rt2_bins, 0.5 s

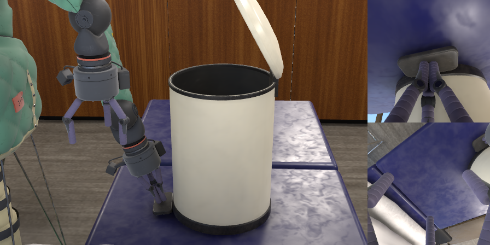R 494 -382 291, 0 0 -100, 0 100 0, 102. L 572 -176 31, 34 2 -94, -30 95 -8, 2. Camera 754 -1287 705, -10 92 -38, 100 9 -3

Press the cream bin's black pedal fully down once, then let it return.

0 128 128 128 128 128 128 0 128 127 138 128 128 128 255
